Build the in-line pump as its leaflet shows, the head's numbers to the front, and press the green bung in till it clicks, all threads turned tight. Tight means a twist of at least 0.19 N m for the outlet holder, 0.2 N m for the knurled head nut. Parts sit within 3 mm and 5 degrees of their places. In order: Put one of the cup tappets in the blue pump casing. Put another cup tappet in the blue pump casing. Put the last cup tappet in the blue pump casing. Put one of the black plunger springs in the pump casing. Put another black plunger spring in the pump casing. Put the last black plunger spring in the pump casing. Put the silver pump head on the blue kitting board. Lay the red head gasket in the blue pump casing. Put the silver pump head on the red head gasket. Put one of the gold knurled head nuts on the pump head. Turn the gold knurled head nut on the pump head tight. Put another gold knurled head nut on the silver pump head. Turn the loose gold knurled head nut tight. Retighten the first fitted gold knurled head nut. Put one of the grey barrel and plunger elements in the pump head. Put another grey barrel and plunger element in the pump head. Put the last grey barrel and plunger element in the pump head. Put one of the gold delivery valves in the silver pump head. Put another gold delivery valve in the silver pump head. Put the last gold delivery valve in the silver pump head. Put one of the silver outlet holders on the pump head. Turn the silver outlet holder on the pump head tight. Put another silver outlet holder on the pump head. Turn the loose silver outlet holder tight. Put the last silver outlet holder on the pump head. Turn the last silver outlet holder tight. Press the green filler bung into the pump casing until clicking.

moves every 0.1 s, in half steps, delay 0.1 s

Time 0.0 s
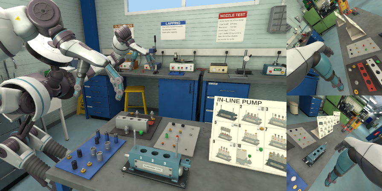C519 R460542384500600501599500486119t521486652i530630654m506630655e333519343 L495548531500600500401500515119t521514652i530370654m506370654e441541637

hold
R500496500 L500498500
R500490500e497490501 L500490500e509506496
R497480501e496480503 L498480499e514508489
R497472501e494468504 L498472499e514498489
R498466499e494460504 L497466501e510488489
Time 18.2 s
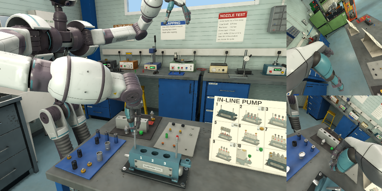C519 R491597428499600500522500598018t521537653i534574655m508576654e391510358 L553477548499600501401499511119t521514652i530370654m506370654e491486640

R586492436499512497500e543504513
R581496429498512499500e540504514
R574498421498512499500e538506514
R565502416498512499500e533508514
R553508417499510497500e527510513
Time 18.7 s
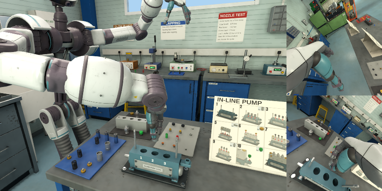C519 R511596411499600501531500595018t521537653i534574655m508576654e400511361 L553477548499600501401499511119t521514652i530370654m506370654e491486640

R542514425499508497500e523510512
R525520446498506499500
R510524471
R503514490
hold
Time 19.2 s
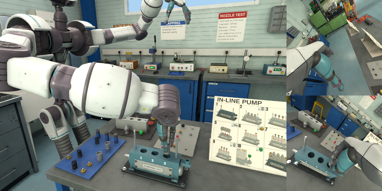C519 R519601397499600501536499593018t521537653i534574655m508576654e406515365 L553477548499600501401499511119t521514652i530370654m506370654e491486640

hold
R498500499498500499500
R500502500
R502508501
R501516503
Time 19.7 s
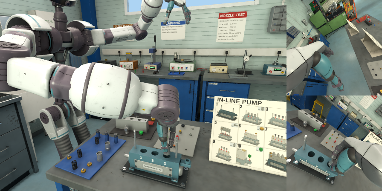C519 R519601397500600500537500593018t521537653i534574655m508576654e406515365 L553477548499600501401499511119t521514652i530370654m506370654e491486640

R499520502
R500520500
R500522500
R499526502
R500518500
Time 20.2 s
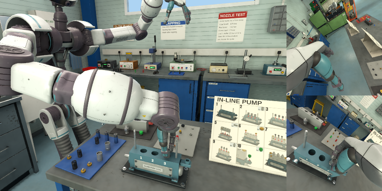C519 R519608397500600500536500593018t521537653i534574655m508576654e407519366 L553477548499600501401499511119t521514652i530370654m506370654e491486640

hold
R500502500
hold
Rt502508498i499495498m500497498
Rt501503500i500498500m500499500
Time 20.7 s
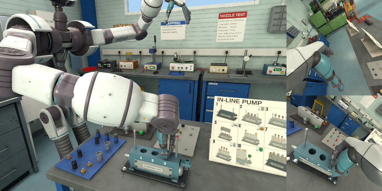C519 R519608397500600500536500593018t521537653i534574655m508576654e407519366 L553477548499600501401499511119t521514652i530370654m506370654e491486640

R500500500t500499500i500501500m500501500
hold
Ri500502500m500501500
Rt500500499i500502500m500501500
Rt500497500i500505500m500503500
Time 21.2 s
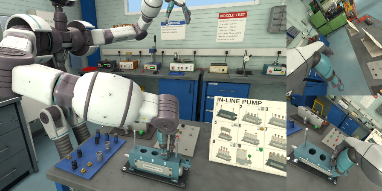C519 R519608397500600500536500593020t521535653i534575655m509577654e407519366 L553477548499600501401499511119t521514652i530370654m506370654e491486640

Rt500494500i500510500m500507500
Rt500496501i500512500
Rt500499500i500510499
hold
R500498500t501499500i500501500m500502500
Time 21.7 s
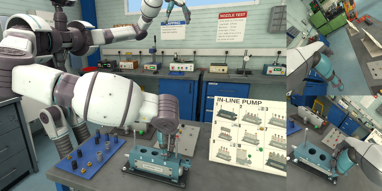C519 R519608397500600500536500593035t521531653i534588654m509584654e407519366 L553477548499600501401499511119t521514652i530370654m506370654e491486640

R499486502t501495500i500501501m500506500
R498474508t500493500i500503501m500507500e497480496
R493472528500494500500
R483480552500488500500
R468494576502482501500
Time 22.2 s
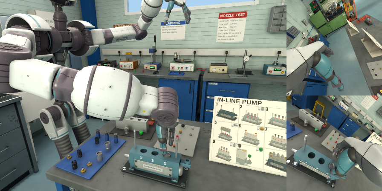C519 R517603403500600500532500595047t521525653i534592655m509591654e406516365 L553477548499600501401499511119t521514652i530370654m506370654e491486640

R460494588500478500500e494492495
R451496589500476500500e492488494
R439498586502474501500e487494494
R427504578501474503500e481500493
R419506567501474503500e476500490
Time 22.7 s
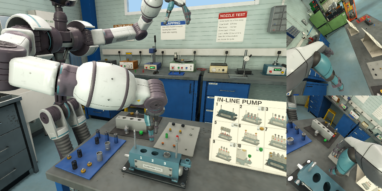C519 R502602426501600499511501599047t521524653i534592655m509591654e403514363 L553477548499600501401499511119t521514652i530370654m506370654e491486640

R411510552502474501500e467500486
R404512539502474501500e457502483
R400512521502476501500e448502483
R396514506501476503500e442500482
R396516488501474503500e437500482
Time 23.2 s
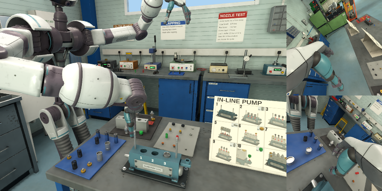C519 R479605434501600499490501599047t521524653i534592655m509591654e394514359 L553477548499600500401499511119t521514652i530370654m506370654e491486640

R398518476501474503500e435500483
R403518462501474503500e432498484
R407520453501474503500e433498486
R416522449501478503500e440498490
R430522452501482503500e447498494
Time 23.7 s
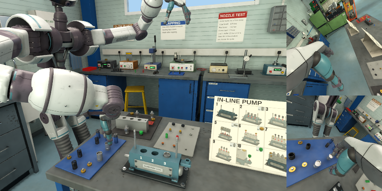C519 R453610425501600500466500594047t521524653i534592655m509591654e375514355 L553477548499600501401499511119t521514652i530370654m506370654e491486640

R454524466499488502500e470502498
R477524479
R493516492
hold
R503500499499500502500
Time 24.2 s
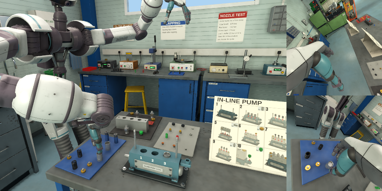C519 R444614419501600500460500592047t521524653i534592655m509591654e367514354 L553477548499600501401499511119t521514652i530370654m506370654e491486640

hold
R498502499t500502500i500498500m500499500
R498512499t500506500i500494500m500495500
R500524500
R502532501i500494500m500495500
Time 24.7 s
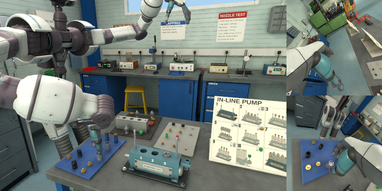C519 R444616419500600500460500592040t521528653i534588655m509588654e368514354 L553477548499600501401499511119t521514652i530370654m506370654e491486640

R502534501t500503500i500494500m500495500
R500532500t500503500i500494500m501495500
R499524497t500503500i500494500m501495500
R499512497t500503500i500494500m500495500
Rt500504500i500494500m500495500
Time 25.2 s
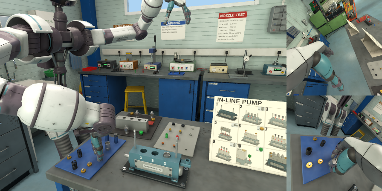C519 R445624419500600500460500592027t521533653i534579655m509581654e370518354 L553477548499600501401499511119t521514652i530370654m506370654e491486640

R499500502t500504500i500494500m500495500
Rt500504500i500499499m500495500
Rt500501500i499497499m500499500
Rt501506499i499496499m500499499
Rt501508498i499494499m499498498
hold
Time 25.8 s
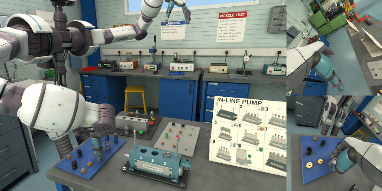C519 R444624419500600500460500592020t521535653i534575655m509576655e370518354 L553477548499600501401499511119t521514652i530370654m506370654e491486640

Rt501509498i499493498m500496499
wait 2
Rt500510498
R501498498
R502486496m500496498
R504470488500502500500t501510497e493482496
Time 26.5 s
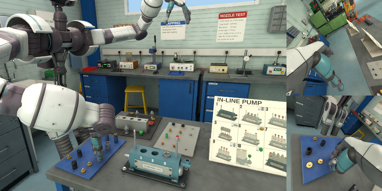C519 R444624419500600500460500592018t521536653i534574655m509576654e370518354 L553477548499600501401499511119t521514652i530370654m506370654e491486640

R513460466500510500500e483476494
R522458444500518500500t502511497e474478494
R532460429500524500500t502512497i498493498m499495498e478482495
R543460419500528500500e486484497
R553464421500528500500e498488499
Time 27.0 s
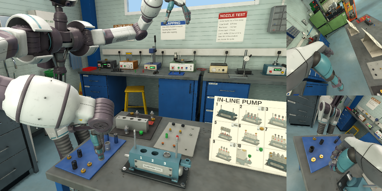C519 R452612403500600500476500597018t521536653i534574655m509575654e365512353 L553476548500600501401499511119t521514652i530370654m506370654e491486640

R563464429500528500500e513490500
R574464441500528500500e526492502
R582466454500528500500e537496503
R590468469498528499500e546496505
R593472484498526499500e553498506
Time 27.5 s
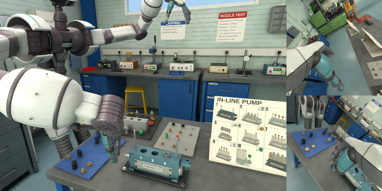C519 R470604389499600501500499600018t521536653i534574655m509575654e370511353 L553477548499600501401499511119t521514652i530370654m506370654e491486640

R596474501498526499500e558498509
R597480517498528499500e559498512
R597482531499528497500e558498514
R590488543499528497500e555498514
R577498548499524497500e551502514
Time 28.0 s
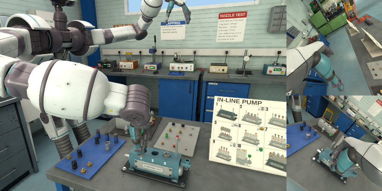C519 R496598393499600501525500597018t521536653i534574655m509575654e386510357 L553477548499600501401499511119t521514652i530370654m506370654e491486640

R564502546499520497500e543502513
R540512531
R518518518
R505512507499500497500
hold
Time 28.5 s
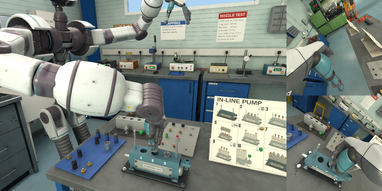C519 R508601402499600500536500593018t521536653i534574655m509575654e397512360 L553477548499600501401499511119t521514652i530370654m506370654e491486640

hold
R499500502
hold
hold
hold
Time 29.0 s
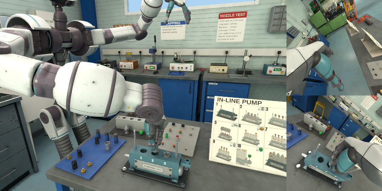C519 R507601402500600500536500593018t521536653i534574655m509575654e396512360 L553477548499600501401499511119t521514652i530370654m506370654e491486640

hold
R502498501
hold
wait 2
R497508501t500512497i499492497m500496499
R496518500
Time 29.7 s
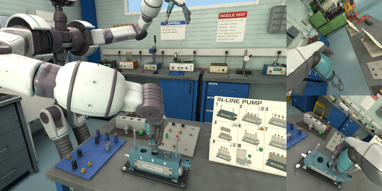C519 R508601402500600500536500593018t521536653i534574655m509575654e397512360 L553477548499600501401499511119t521514652i530370654m506370654e491486640

R497522501
R500520500
R500522500
R500526500
R500516500
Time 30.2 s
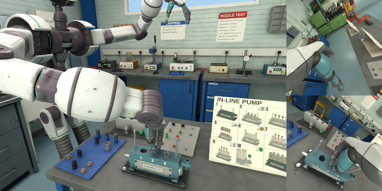C519 R507607402500600500536500593018t520536653i534573655m509576655e397516361 L553477548499600501401499511119t521514652i530370654m506370654e491486640

Rt503512497
hold
hold
Rt501506499i499497499m500498499
Rt499500500i500500501m500500501
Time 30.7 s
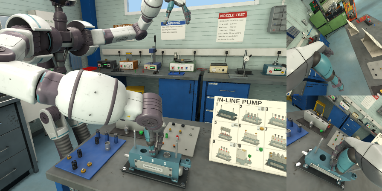C519 R507608402500600500536500593018t520536653i534573655m509575655e397516361 L553477548499600501401499511119t521514652i530370654m506370654e491486640

Rt500499500i500501500m500501500
hold
Rt501500500i500502500m500501500
Ri500502500m500502500
Rt501495500i500507500m500506500
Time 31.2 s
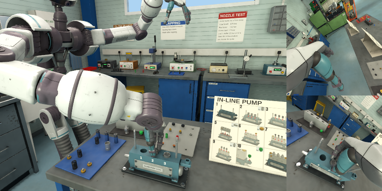C519 R507608402500600500536500593021t519534653i534574655m509577655e397516361 L553477548499600501401499511119t521514652i530370654m506370654e491486640

Rt501493500i500513500m500508500
Rt502493500i500513500
Rt502496500i499510500
R500500500t501499500i499507500m500504500
R499486502t500497500i500507500m500508500
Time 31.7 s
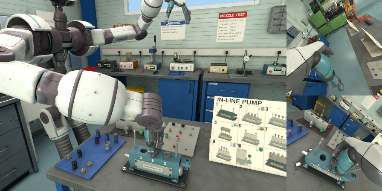C519 R507608402500600500536500593038t521527653i534587654m509584654e397516361 L553477548499600501401499511119t521514652i530370654m506370654e491486640

R498470508t500495500i500503500m500511500e497478496
R493462532500494500500t500497500i501500500m500505500
R484468559500484500500t500499500
R470482581500478500500t500501500i500499500m500498500
R461488590500476500500e503490499
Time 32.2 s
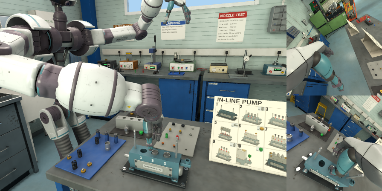C519 R505602409500600500531500595049t521523653i534592654m509593654e397512360 L553477548499600501401499511119t521514652i530370654m506370654e491486640

R449494588500474500500e499490497
R435500584502474501500e495496497
R422508575501474503500e485502495
R417510563502472501500e479502494
R409516553502472501500e471506492
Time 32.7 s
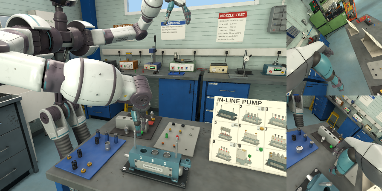C519 R490601431501600499508501600047t521524653i533592654m509592654e395511359 L553477548499600501401499511119t521514652i530370654m506370654e491486640

R404518539501474503500e465506489
R400524526501474503500e459508488
R399528514501474503500e454508488
R404532503502474501500e454508490
R415536495502478501500e459510493
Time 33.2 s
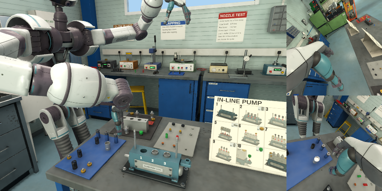C519 R463606440501600499483501599047t521524653i533592654m509592654e385512356 L553477548499600501401499511119t521514652i530370654m506370654e491486640

R441540493501486503500
R471534495
R493520496
hold
hold
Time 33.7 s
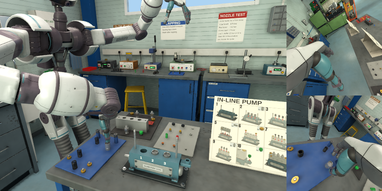C519 R450615439500600500472500596047t521524653i533592654m509592654e378515355 L553477548499600501401499511119t521514652i530370654m506370654e491486640

hold
hold
hold
R498502499
hold
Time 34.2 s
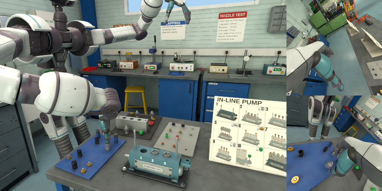C519 R450615439500600500472500596047t521524653i533592654m509592654e378515355 L553477548499600501401499511119t521514652i530370654m506370654e491486640

hold
R500498500
hold
hold
R500520500t500503500i500497500m500497500
R498540499t500504500i500496500m500495500
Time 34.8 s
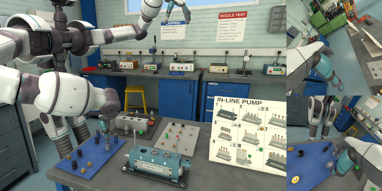C519 R450615439500600500472500596047t521524653i533592654m509592654e378515355 L553477548499600501401499511119t521514652i530370654m506370654e491486640

R498546499t500504500i500496500m500495500
R501538498t500504500i500496500m500495500
R502522501t500503500i500496500m500495500
Rt500503500i500496500m500495500
Rt500503500i500496500m500495500
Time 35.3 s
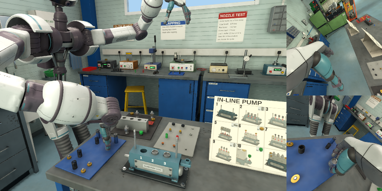C519 R450624439500600500472500596035t522530653i533585654m509584654e380519356 L553477548499600501401499511119t521514652i530370654m506370654e491486640

R498500499t500504500i500496500m500495500
Rt500504500i500496500m500495500
Rt500504500i500496500m500495500
Rt500504500i500496500m500495500
Rt500499500i500496500m501500500
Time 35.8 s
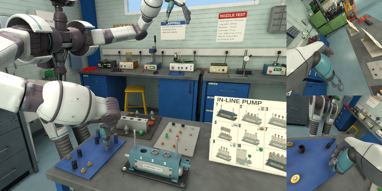C519 R450624439500600500472500596023t522534653i533579654m509576655e380519356 L553477548499600501401499511119t521514652i530370654m506370654e491486640

Ri500496500
Ri500496500
Rt500505499i500500499m499497499
Rt500509498i499499499m499495498
Rt500510498i499498499m499495498
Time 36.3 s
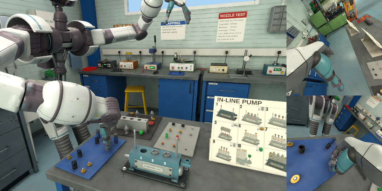C519 R450624439500600500472500596021t522535653i534576654m509575654e380519356 L553477548499600501401499511119t521514652i530370654m506370654e491486640

Ri499496499
R502496501t500507499e506492501
R505482503
R513464505500502500500t500508498
R533448510500510500500
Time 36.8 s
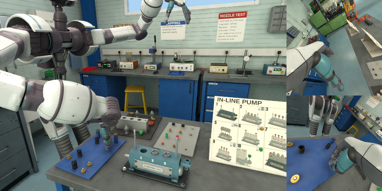C519 R450623439500600500472500596019t521536653i533576654m509575654e380518356 L553476548499600501401499511119t521514652i530370654m506370654e491486640

R555436516500516500500
R570430517500520500500t500509498i500496499m500495498e534474504
R578430510500522500500t500510498i500495499m500494498e538472505
R580432502500522500500e533474505
R580432493500522500500e529474505
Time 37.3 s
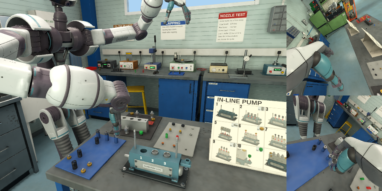C519 R467604442500600500489500599018t521536653i534575654m509575654e388511357 L553477548499600501401499511119t521514652i530370654m506370654e491486640

R577434481501522498500t501511497e524474505
R574436468501522498500e516476504
R569440452501522498500e509478500
R563448438500522500500e501480498
R551464421500522500500e491486496
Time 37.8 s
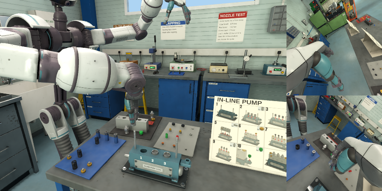C519 R485589436500600500507500600018t521537653i534575654m509575654e392506358 L553477548499600501401499511119t521514652i530370654m506370654e491486640

R540478411499522497500e482490495
R524506407500522500500e476502495
R512530410500522500500e474510494
R503558428498520499500
R499572453498518499500
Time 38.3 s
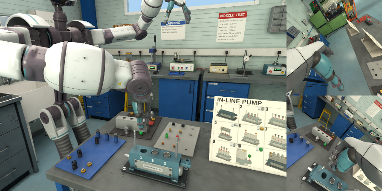C519 R496588411499600501530499596018t522537653i534575654m509575654e387506357 L553477548499600501401499511119t521514652i530370654m506370654e491486640

R499564475498512499500
R498548490
R500526500
R499508502
hold
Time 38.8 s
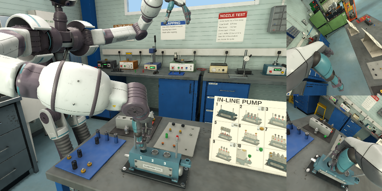C519 R496601406499600500536500593018t522537653i534575654m509575654e386511357 L553477548499600501401499511119t521514652i530370654m506370654e491486640

hold
R502508501e504496500
R502516501
R502520501
R502518501
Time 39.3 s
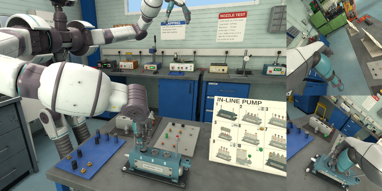C519 R496603406500600500536500593018t522537653i534575654m509575654e387512357 L553477548499600501401499511119t521514652i530370654m506370654e491486640

R500522500
R498524499
R500518500
hold
hold
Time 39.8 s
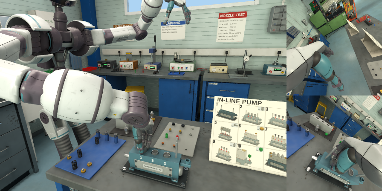C519 R496608406500600500536500593018t522537653i534575654m509575654e388514358 L553477548499600501401499511119t521514652i530370654m506370654e491486640

hold
Rt500505499i499497499m500497499
R500500500t500501500i500501500m500500501
Rt500499500m500501500
Ri500501500
Rt500499500i500501500m500502500
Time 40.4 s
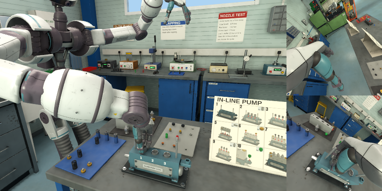C519 R496608406500600500536500593020t522535653i534576655m509575655e388514358 L553477548499600501401499511119t521514652i530370654m506370654e491486640

Rm500502500
Rt500495500i500505500m500505500
Rt500493500i500507500m500508500
Rt500493500m500506500
Rt500497500
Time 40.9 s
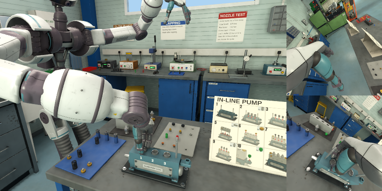C519 R496608406500600500536500593032t522530653i534582654m509582655e388514358 L553477548499600501401499511119t521514652i530370654m506370654e491486640

R500496500t500501500i500503500m500502500
R500478500t500498500i499506500m500505500
R497454501500498500500t500498500e493476496
R492428503500488500500t500499500i500503500e491466496
R481412506500480500500e487464494
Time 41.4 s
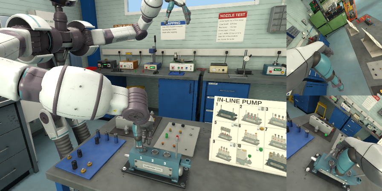C519 R496601406500600500535500594041t521527653i533589655m509588655e387509357 L553477548499600501401499511119t521514652i530370654m506370654e491486640

R463410511500476500500e478466491
R446418513501474503500i500499500e465468489
R426436519501472503500e454476488
R410460524501472503500e443484489
R399486527501472503500e442494491
